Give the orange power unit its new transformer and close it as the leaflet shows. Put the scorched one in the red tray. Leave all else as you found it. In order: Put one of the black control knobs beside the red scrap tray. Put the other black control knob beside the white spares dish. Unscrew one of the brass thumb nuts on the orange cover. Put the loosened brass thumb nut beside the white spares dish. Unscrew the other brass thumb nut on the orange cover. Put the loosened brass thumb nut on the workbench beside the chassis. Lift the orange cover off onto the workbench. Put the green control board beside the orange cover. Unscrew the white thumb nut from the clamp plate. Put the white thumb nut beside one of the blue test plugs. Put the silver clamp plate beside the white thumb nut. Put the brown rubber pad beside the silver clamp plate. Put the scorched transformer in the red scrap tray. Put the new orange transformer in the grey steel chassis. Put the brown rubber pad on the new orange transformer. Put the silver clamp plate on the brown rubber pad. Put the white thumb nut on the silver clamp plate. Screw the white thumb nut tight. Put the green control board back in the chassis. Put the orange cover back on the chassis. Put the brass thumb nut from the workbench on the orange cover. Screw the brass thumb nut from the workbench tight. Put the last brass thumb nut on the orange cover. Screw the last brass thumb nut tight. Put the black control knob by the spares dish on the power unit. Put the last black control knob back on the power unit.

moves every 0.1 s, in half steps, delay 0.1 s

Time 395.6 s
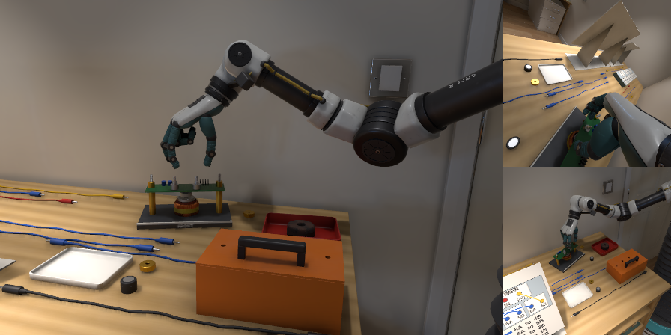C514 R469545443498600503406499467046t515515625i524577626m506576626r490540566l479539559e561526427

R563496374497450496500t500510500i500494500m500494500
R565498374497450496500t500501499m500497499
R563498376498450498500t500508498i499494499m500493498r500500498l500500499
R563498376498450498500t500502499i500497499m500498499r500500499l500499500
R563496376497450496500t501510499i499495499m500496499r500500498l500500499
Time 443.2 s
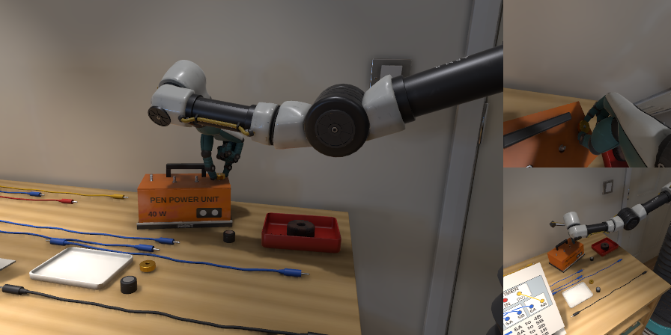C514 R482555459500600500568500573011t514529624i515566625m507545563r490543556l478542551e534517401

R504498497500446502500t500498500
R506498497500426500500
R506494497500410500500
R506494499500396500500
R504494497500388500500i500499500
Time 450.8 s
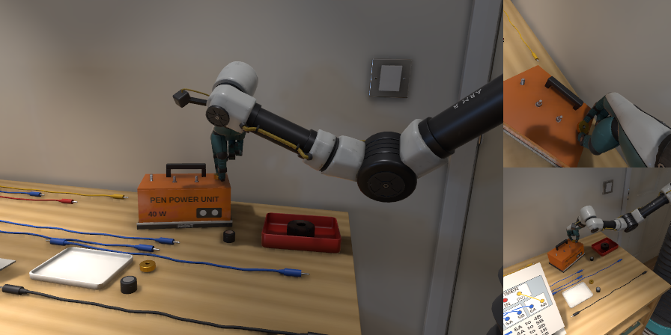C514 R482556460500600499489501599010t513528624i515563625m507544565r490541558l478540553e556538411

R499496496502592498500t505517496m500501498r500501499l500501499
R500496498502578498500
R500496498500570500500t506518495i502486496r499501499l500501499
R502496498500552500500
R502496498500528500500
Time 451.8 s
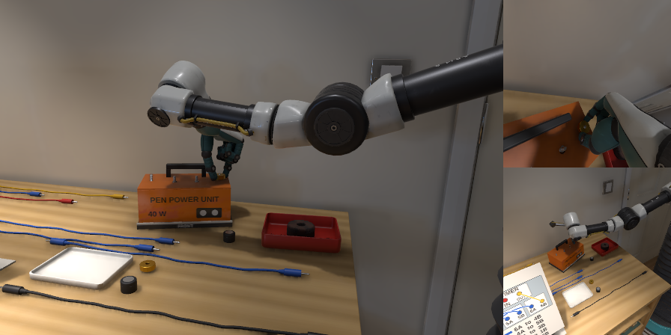C514 R482556460500600501571499571010t512529624i515564625m507545563r490542556l478542551e533517401

R502498500500470500500t500498500i500502500r500499500
R504496499500448500500t500496500i500503500
R506496497500428500500
R506496497498412500500
R506496497500400500500t501500500m500499504r500500503l500499501
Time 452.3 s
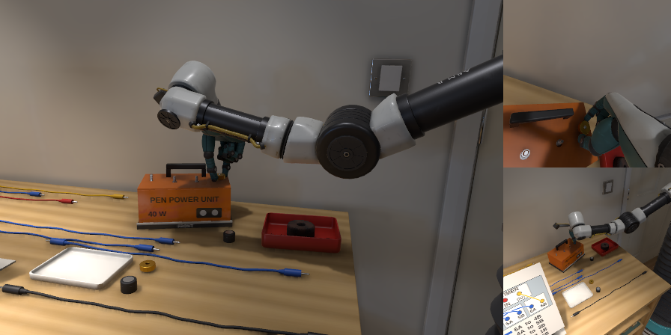C514 R482556460500600500546500589016t512526624i515568626m507545563r490542556l478542551e541528403

R504496497500394500500m500499505r500499504
R502496498500394500500t501500500m500499505r500499504l500499501
R502496498498394500500t501500500m500500502r500499504l501498503
R502496498498394502500m500500502r500500502
R502496498498392502500m500500502r500500502
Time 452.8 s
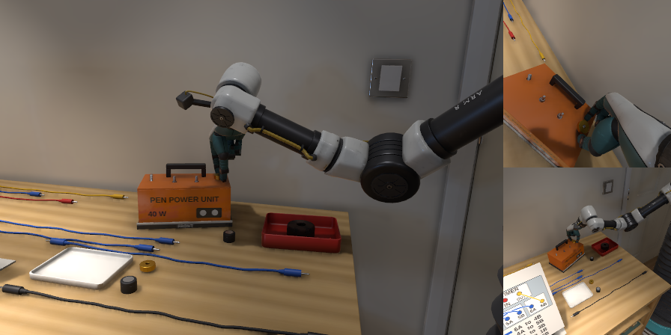C514 R482556460501600501462500593016t513525624i515569626m507543568r490540561l478540553e563539417

R502496498498394500500i500499500l501500501
R502496498498394500500l500500501
R500496498496398501500
R500496500496406503500l500501501
R498496502496416503500
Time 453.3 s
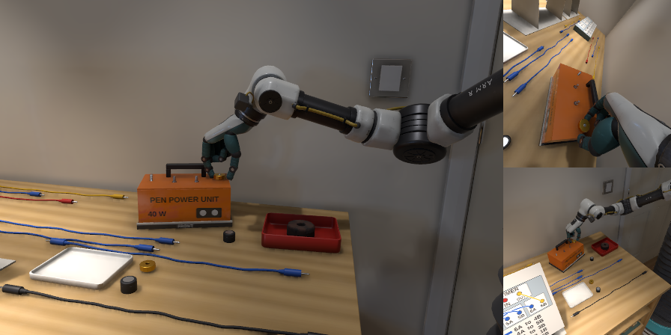C514 R482556460501600501404501528016t514525624i515569626m507543570r490540563l478539555e582526438

R500496502498444502500
R500496500i501499499
hold
hold
Rm500500501l500500501
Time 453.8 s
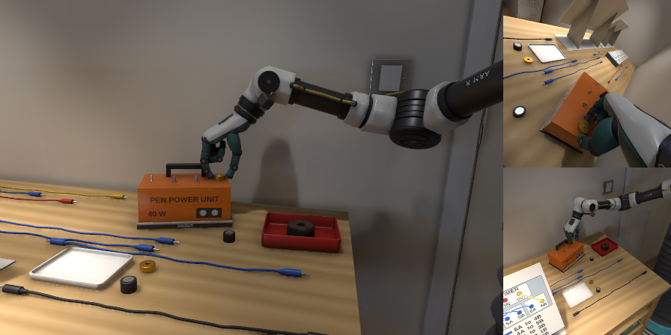C514 R482556460500600500401500488015t514525624i516568625m507543570r490540563l478540556e581520440

Rt501510501i500491501m499500504r500500503l501499504
R502496498500504500500t501510500
R502496498500506500500t501500500i500501500
R504498497500506500500t502505497i501496497m500500499r500500499l500500499
R504498497500522500500t502511496i501490496m500500497r500500497l500500497
R502496498500552500500t502513496i502487496
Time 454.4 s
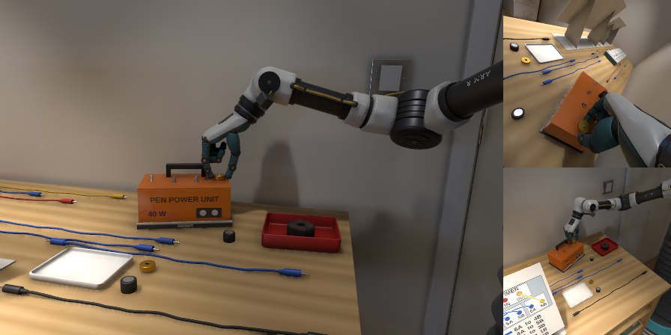C514 R482556460500600500400500491011t514529624i516567626m506543573r490540565l479539559e582521440

R501494496500578500500t502514496i502485496m500500497r500500497l501501497
R501494496500598500500m500500497r500500497
R502496498502612500500m500500497l501501498
R500496498502620500500m500500497r500500497l500500498
R500496498502626500500
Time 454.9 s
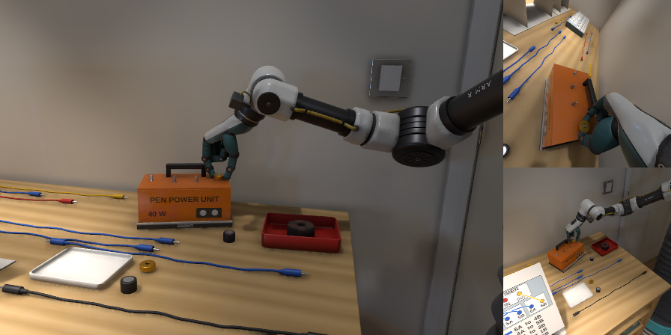C514 R482556460500600499415500553009t514530624i516565625m506543568r490540561l479540555e579531434

R499494496502624500500t502515496i501488496m500500497r500501497l500500498
R499494496502624498500
R499494496502620498500
R499494496502616498500t504517496m500501498r500501499l500501499
R501494496502600498500
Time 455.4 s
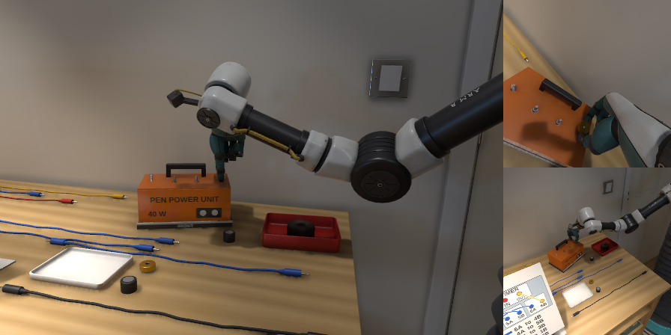C514 R482556460499600499502501600010t512529624i516564625m506543565r490541557l479540552e553537409

R502494498502582498500
R500494498500570500500t506515495m500501499r499501499l500501499
R500494500500562500500
R502494498500540500500
hold
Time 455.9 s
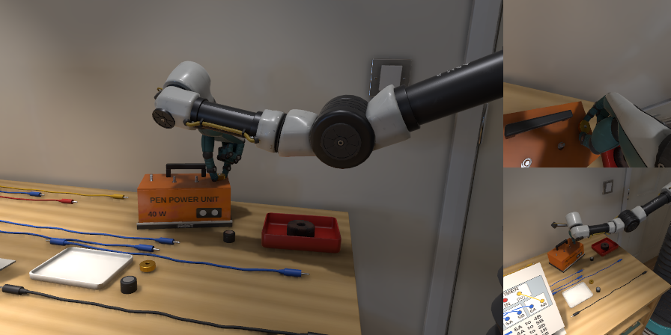C514 R482556460500600500566500575010t512530624i515565625m506545562r490542556l478542551e535520401

hold
Rt506514496
R502494498500498500500t503507499i501494499
R502494498500492500500t499500500i500501500
R502494498498470500500t500498500i500502500
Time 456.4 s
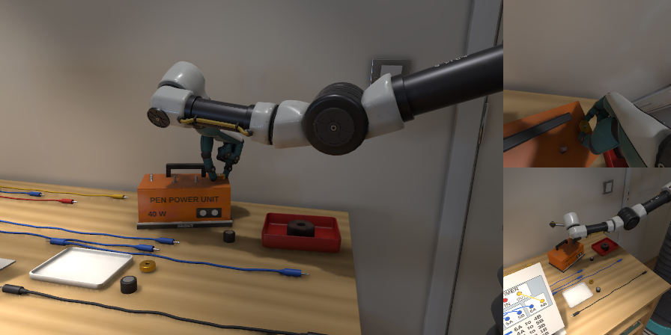C514 R482556459500600501571499570011t513530624i515565625m506545562r490542556l478542551e533517401

R504494499498448500500
R506496497500428500500
R506496497500412500500
R506496497500400500500i500498500
R504494499500394500500
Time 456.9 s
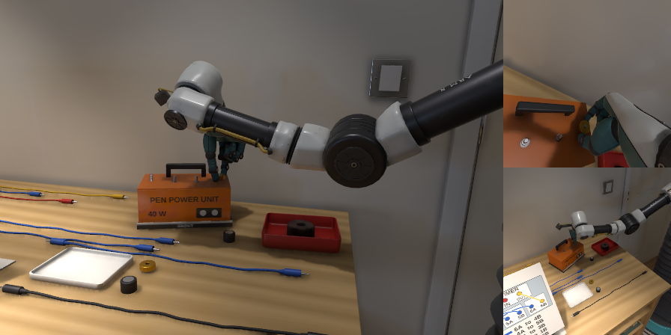C514 R482556459500600500533500594014t513527624i515568625m506545562r490542556l478542551e544532404

R504496499500394500500i500499500
R502496498500394500500
R502496498498396500500t499501500
R500494498498394500500
R500494498498412502500
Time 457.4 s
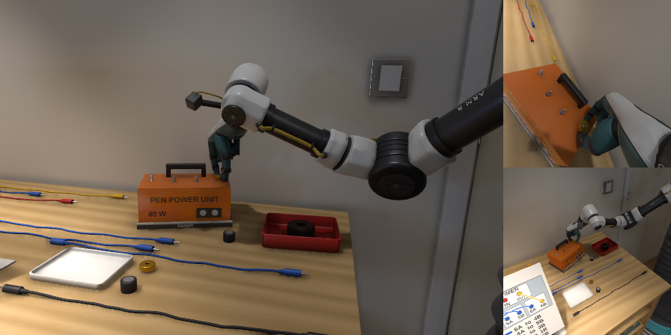C514 R482556460501600501448500585013t513528624i515567625m506545562r490542556l478542551e568539421

R499494496498448502500
Ri500499500
hold
Ri500498499
R502496500t501500500i501497499
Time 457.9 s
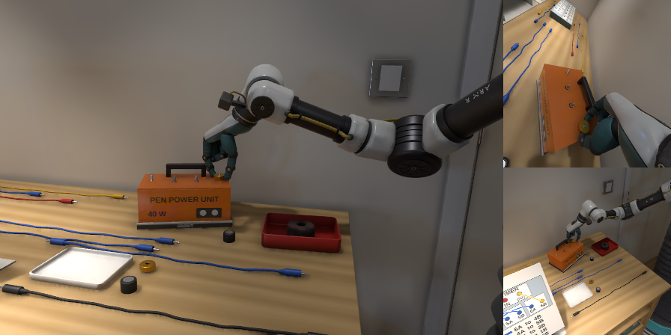C514 R482556459501600501418500558013t512528624i515567625m506545562r489542556l478542551e578532432

hold
hold
R504496497500502500500t503504500i500502500m500498512r501498510l501497509
R502496498500504500500t502504500
R502496498500506500500t502501500i500499500
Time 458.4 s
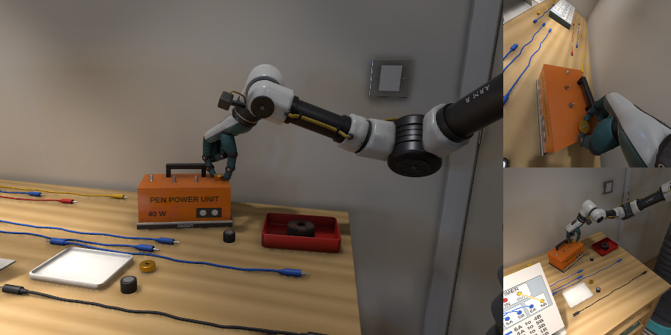C514 R482556460500600500419500558012t513528624i516567625m506544565r490541558l478541553e578532432

R502496498500512500500t501506498i500494499m500501501r500500501l500500501
R502496498500536500500t502511497i501488498m500500497r500500497l501500497
R500496498500564502500t502513496i501487496
R500496498500586500500t502513496m500500497r500500497
R499496496500596500500t503514496i502488497m500500497r500500497l500500497
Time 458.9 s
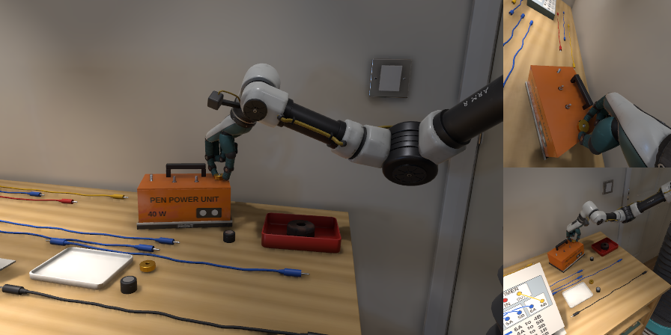C514 R482556460500600500434500575009t514530624i516565625m506543571r491540563l479539557e573536426

R499496496502600500500i502489497m500500497
R499496496502596500500m500500497r499500497
R500496498502566498500m500500497r499500497l500501498
R500496498
Rm500500497r500501498l500501498
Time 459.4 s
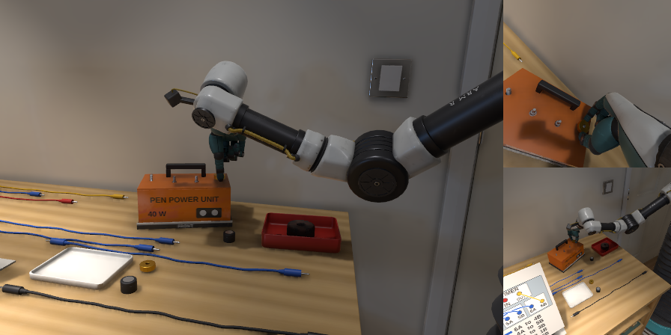C514 R482556459500600499503501600009t513530624i516565625m506543566r490540559l479539554e552537409

hold
hold
Rt502507498i500494498
R502496498500492502500t500501500i500499500m500500501r500499501l500500501
R502496498500468502500t500498500i500501500
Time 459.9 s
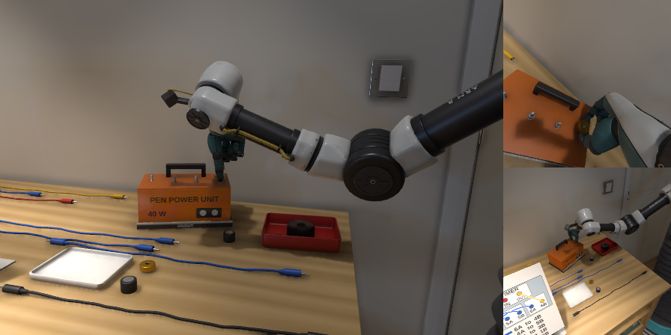C514 R482556459501600500505500600010t512530624i515566625m506543564r490541557l478540552e551536408

R504496499500440500500
R506496499500420500500
R506496499500410500500
R504494497500408500500t500501500
R500494498500412500500
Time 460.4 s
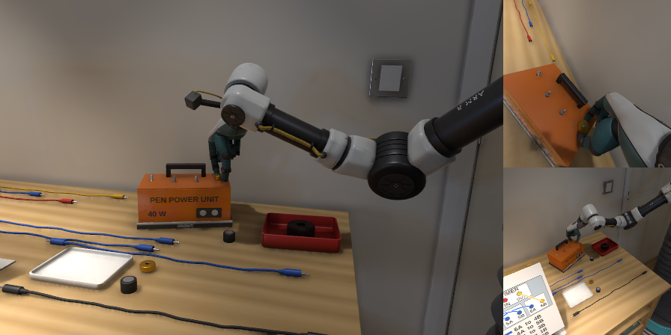C514 R482556460501600500450500587013t512528624i516567625m506543564r490540558l478540553e565539418

R499494496498442502500
R499496496498474502500
hold
R502496498
Ri501499500
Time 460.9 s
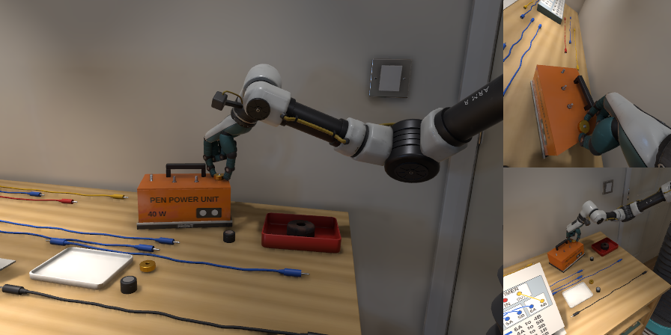C514 R482556459500600500425500566012t512528624i516567625m506543564r490540558l478540553e576534429

Rt503504501i500503501m500500510r500500508l501499507
R502496498500502500500
R502496498500504500500t502500500i499501500
R500496498500506500500t502505498i500493498m500501501r500501501l500500501
R500496498500520500500t502512496i501486497m500500497r500500497l500500498
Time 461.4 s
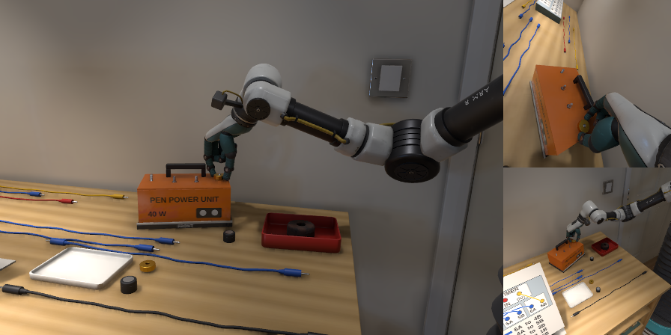C514 R482556459500600500426500567012t514529625i515569625m506543574r490540566l479539559e576534429

R500496498500542500500t502518494i502483495r500500497l501500497
R499496496500562500500m500500497r500500497
R501496496502576500500t503519494m500500497r500500497l501501497
R502496498502582500500i502485496m500500497
R502496498502584500500m500500497r500500497l500500498
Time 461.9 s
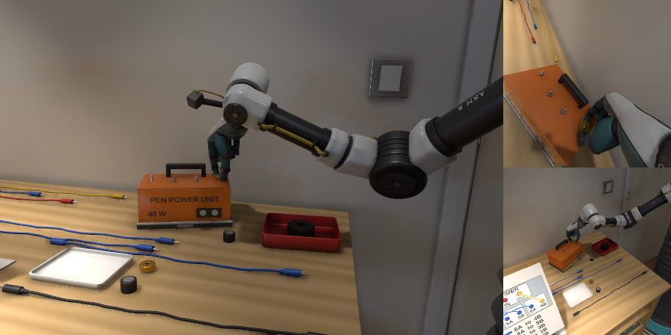C514 R482556459500600500461500592009t513530624i516565625m507543569r490540561l479540555e566539419

R502494498502566500500t505518495m500500497r500500497l500500498
R502494498502536498500
Rm500500497r500501498l500501498
R502496500500502500500
hold
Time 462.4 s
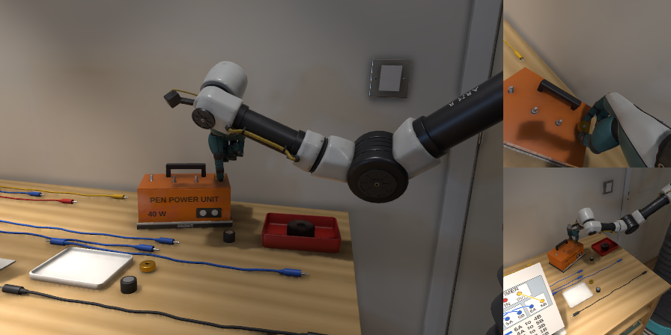C514 R482556459501600500497500600009t513530624i516565625m507543565r490541558l479540552e554538409

Rt505518494m500501499r499501499l500501499
R502496498500508500500t505521493i502483494
R502496500500540500500t506522492i503482493m500501499r500501499
R502496498500570500500r500501499
R502494498502558500500t506523492r500502499
R500494498502528500500i502482494
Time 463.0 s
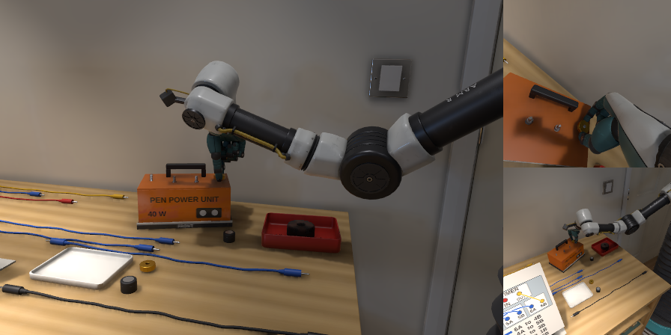C514 R482556459500600500520500598009t513530624i517565624m507545563r490542556l478542551e548534406

Rt507522492
Rt508522492
hold
R502496500500516500500
R502496500500544500500
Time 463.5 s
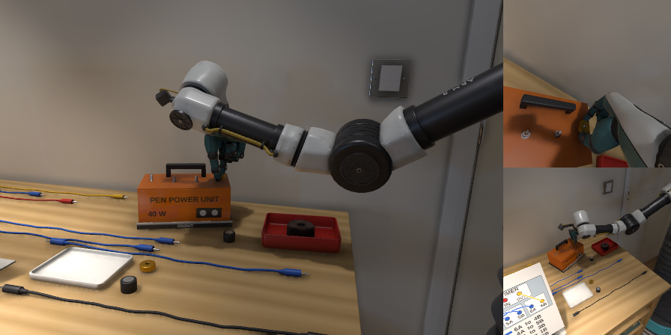C514 R482556459500600500531500595009t512531624i517565625m507545563r490543556l478542551e544532404

R500496500500566500500t509522492
R502494500500552500500
hold
hold
R502494500500502502500
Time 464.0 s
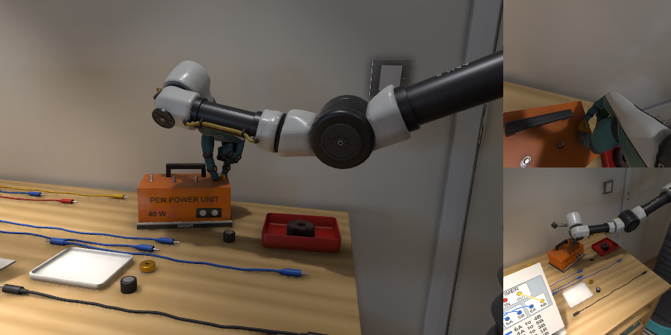C514 R482556459501600500561500579009t512531624i517565625m507545563r490543556l478542551e536522401

Rt510522492
hold
Rt506513497i500489497
R502496500502498500500t500501500i500499500
R504496499500482500500t500498500i500502500
R504496497500456500500
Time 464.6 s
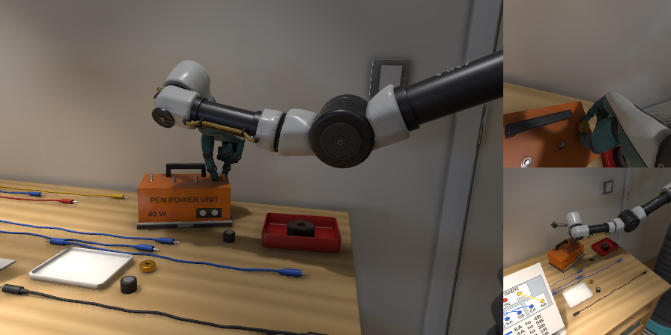C514 R482556459500600500562500579010t511530624i516566625m507545563r490543556l478542551e536522401

R506496497500432500500
R506496497500414500500
R506496497500402500500
R504496497500398500500i500499500
R502494498500410500500i500497500
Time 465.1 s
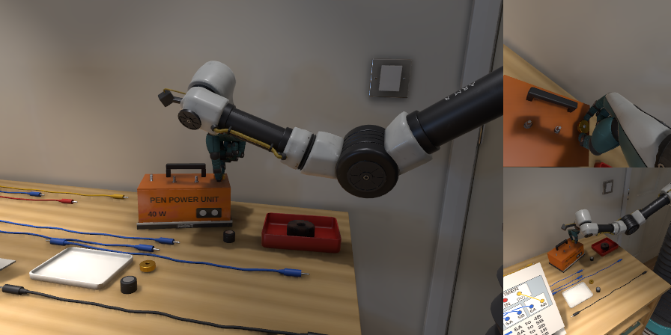C514 R482556459500600500510500600013t512528624i517568625m507545563r490543556l478542551e550536407

R500494498500444502500
hold
hold
Ri501497499
R502496498500500500500
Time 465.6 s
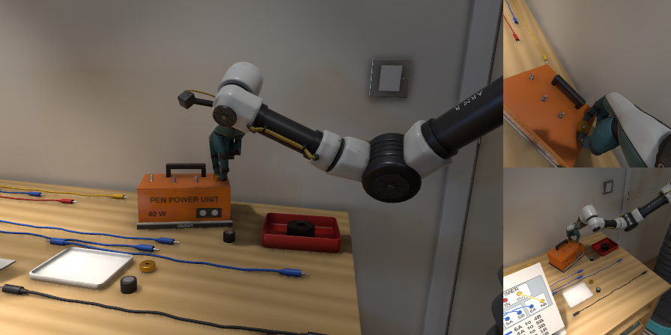C514 R482555459500600501468500595013t512528624i516567625m507545563r490543556l478542551e561539415

hold
Rt504506499i499496499m500499511r500497510l501497508
R502496498500502500500t504515496i500488497m500499509r500497508l501498506
R502496498500506500500t505523492i502479493m500500503r500499503l500500502
R502496498500506500500t504524492i503478492m500500497r500500497l500500498
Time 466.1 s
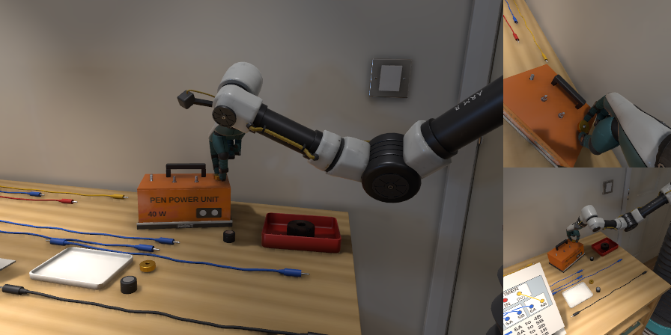C514 R482556459500600500469500595010t513530624i516565625m507543571r490540563l479539557e561539415

R502496498500506500500l501500498
R502496498500506500500i503478492m500500497r500500497l501501498
R502496498500510500500t504523492m500500497l501501498
R502496498500522500500m500500497r500501497l500500498
R502496498500532500500m500500497l500500498
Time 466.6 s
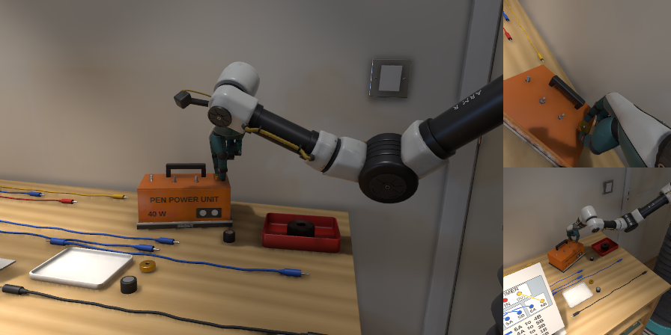C514 R482556459500600500475500597009t512531624i515565624m507544566r490541559l479540553e560539414

R502496498500540500500
R504496497500544500500m500501498r499501499l500501499
R504496497500546500500
R504496497500546500500
R504496497500546500500t509523492r500501499l500501499
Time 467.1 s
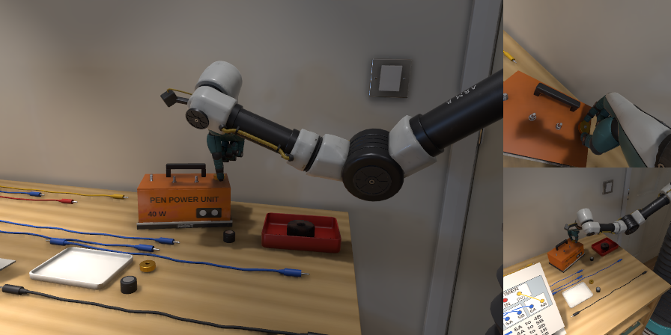C514 R481556459500600500509500600009t508531623i515565624m507545563r490542557l478541551e551536408

R504496497502540500500
R505496495502526500500
R505496495
hold
hold
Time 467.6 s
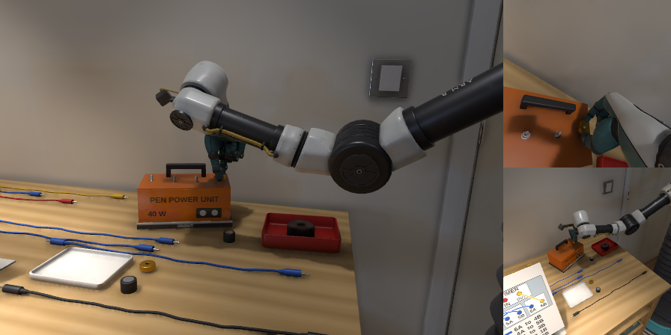C514 R482556459500600501531499595008t508531623i515564624m507545563r490543556l478542551e545532404

R502496498498498500500t509521493i504481493
R502496498498492500500t504509498i502491498
R502496498500470500500t499499500i499500500
R502496498500446500500t499497500i498502500
R502496498500428500500
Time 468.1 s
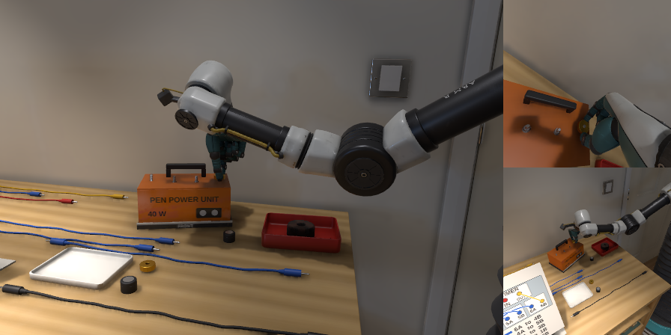C514 R482556459500600500519500598011t509530624i515567625m507545563r490543556l478542551e547534405

R502496498500426500500
R502494498500448500500
hold
hold
Ri501499499
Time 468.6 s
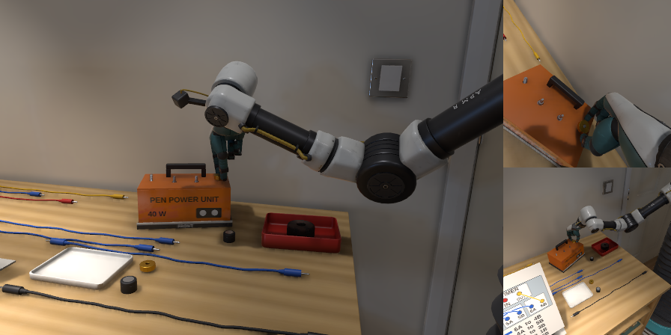C514 R482555459501600500478500598013t509528623i515568625m507545563r490543556l478542551e558539413

R502496498
Rt506503501i500502501m499499512r500498510l501497509
R504496497500504500500i500504501
R502496498500506500500t505504501
R502496498500506500500t502504499i500495499m500501502r500500502
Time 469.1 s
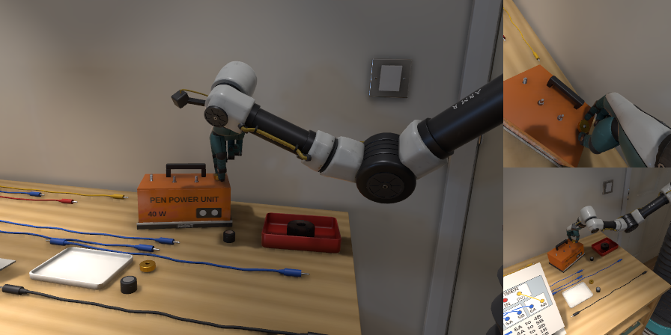C514 R482556459500600500479500598013t513529624i515571625m506543573r490541565l479539559e558539413

R502496500500506500500t503513496i502484497m500500498r500500498l500500498
R502496500502506502500t503522492i503476493m500500497r500500497l501500497
R502496500502514502500t503524491i503478493m500500497r500500497
R502496498500526500500t504526490i503478492m500500497r500500497l501501497
R502496498500540500500m500500497r500500497
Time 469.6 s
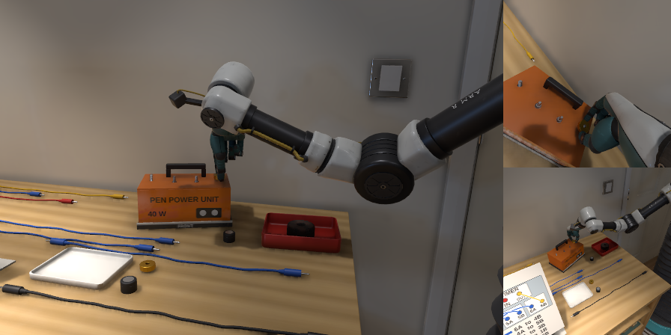C514 R482556459500600500487500599008t513531624i516566625m506543571r490541562l479539557e557539411

R502496498500546500500t505522492i502481494m500500497l500500498
R502496498500548500500m500500497r500501497l500500498
R504496499500550500500t508524491i503478492m500500497l500500498
R504496499500542500500m500500497r500501497l500501498
Rt511524491m500500497
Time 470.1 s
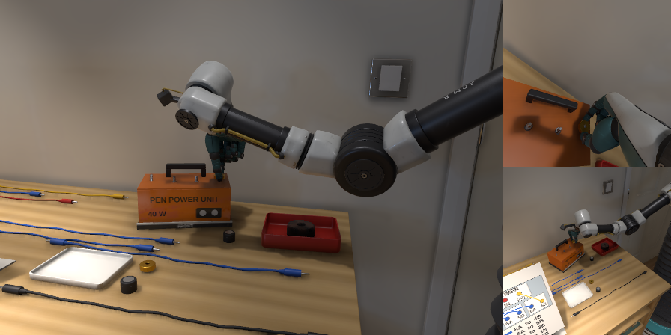C514 R482556459500600500526500597007t509532623i518565625m506544566r490541558l479540553e547534405

R504496497m500501498r500501498l500501499
Rt513525491l500501499
hold
Rt511519494i500483494
Rt503507499i499495499
Rt500499500i500501500
R504496497500502500500t500497500i500503500
Ri501503500
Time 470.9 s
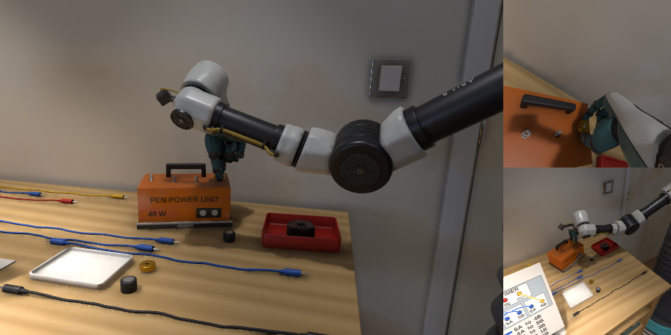C514 R482556459500600500531500595010t508530624i519566625m506544563r490542556l478541551e545532404

hold
Rt501498500i500501500m500500501r500500501l500499501
Rt503495500i497499500m500499505r500499502l501498503
Rt505495500i497500500m500498507r500498506l501498506
Ri497501500m500499507r500499504l500500504
Rm500500505l500500502
